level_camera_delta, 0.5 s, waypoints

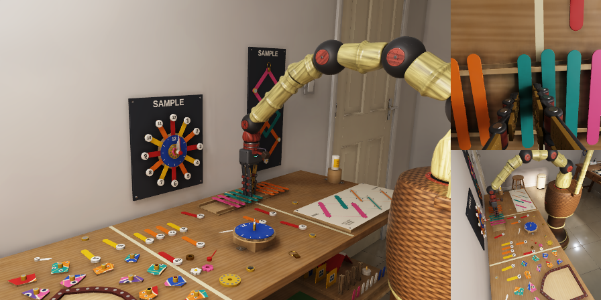R 106 496 1509, 0 100 0, -72 1 -69, 19. Base. Camera 527, 0 21 98, 100 -1 0

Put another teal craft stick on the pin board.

R501499500500500500497 B500500500
